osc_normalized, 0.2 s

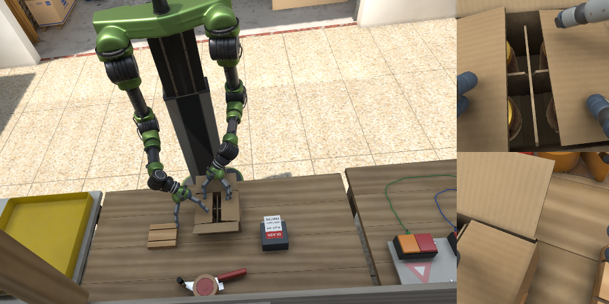R 528 -84 928, 68 20 -71, 28 -96 0, 126, tips 0 -76 145, 12 74 147, -12 74 146. L 439 44 913, 69 -17 -70, -32 -94 -8, 103, tips 0 58 145, 12 -57 147, -12 -66 145. Base. Camera 1327 104 2273, -65 3 -76, 18 98 -12

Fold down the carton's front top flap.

[0.150, 0.011, 0.173, -0.003, 0.001, 0.101, -1.00, 0.000, 0.005, 0.006, 0.000, 0.000, 0.000, 0.000, 0.000, 0.000, -0.001, 0.002, 0.000, 0.000, 0.000, 0.000, -0.54, 0.000, 0.002, 0.006, 0.000, 0.000, 0.000, 0.000, 0.020, 0.001, 0.000, 0.000, 0.000]
